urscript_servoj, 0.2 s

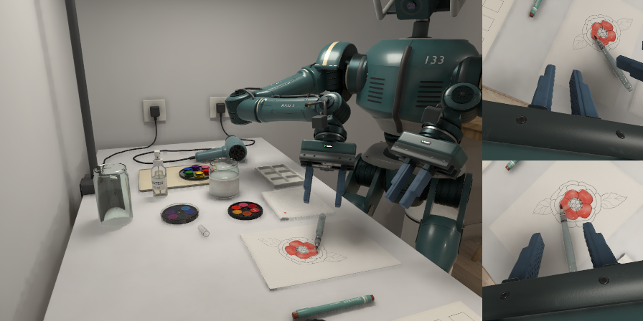R joints 70 32 -80 119 39 -79 65, 483 -36 79, 61 23 -76, 35 -94 0, 51. L joints 94 48 -99 128 -127 65 -112, 464 102 114, 58 -26 -77, -39 -92 1, 20. Torso joints 267. Base. Camera 1094 232 379, -75 -58 -32, -62 79 0
servoj([1.2290, 0.5637, -1.3935, 2.0785, 0.6810, -1.3864, 1.1304]) # right
rq_move(137) # right
servoj([1.6451, 0.8367, -1.7194, 2.2387, -2.2182, 1.1274, -1.9628]) # left
rq_move(208) # left
set_torso([0.267])
set_base([0.000, 0.000, 0.0000])

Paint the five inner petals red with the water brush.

servoj([1.2860, 0.5677, -1.3333, 2.1286, 0.7698, -1.4647, 1.1265]) # right
rq_move(116) # right
